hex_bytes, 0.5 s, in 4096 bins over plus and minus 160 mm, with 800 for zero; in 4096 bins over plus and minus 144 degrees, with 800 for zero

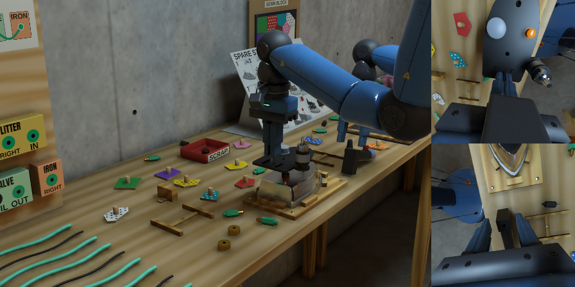R 343 441 1286, -17 96 -20, -76 0 65, 48. L 118 394 1089, 0 100 0, 76 0 -64, 5. Base. Camera 536, -1 33 95, 100 2 0

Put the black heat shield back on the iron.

8008008008008008007C984182A858800800800FFF800800800
